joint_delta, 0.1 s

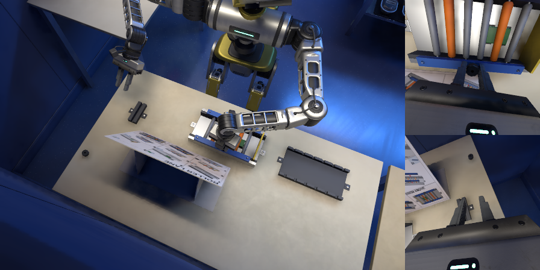R joints 108 103 -108 135 -127 61 51, 403 -403 1001, 70 -13 -70, -18 -98 0, 30. L joints 85 21 -90 86 -95 88 -126, 474 58 913, 0 0 -100, 19 98 0, 26. Torso joints 405. Base. Camera 889 117 1979, -37 -13 -92, -35 94 1

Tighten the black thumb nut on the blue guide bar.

L505500494500503497236474
